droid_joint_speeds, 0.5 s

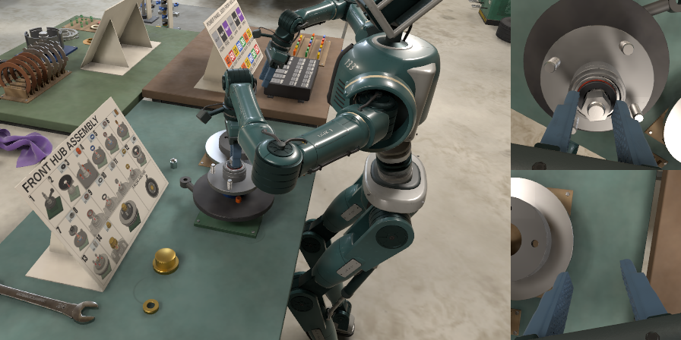R joints 110 72 -105 132 -95 74 41, 393 -246 195, 31 12 -94, 35 -94 0, 48. L joints 89 60 -82 125 -86 96 87, 365 227 184, -1 0 -100, 38 -93 -1, 34. Torso joints 406. Base. Camera 126 1195 845, 15 -81 -57, -97 -23 6

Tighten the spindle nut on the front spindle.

[0.00, 0.00, 0.00, 0.00, 0.00, 0.00, 0.00, 0.56, 0.01, -0.01, -0.01, -0.01, 0.01, 0.00, 1.56, 0.89, 0.000, 0.000, 0.000, 0.000]
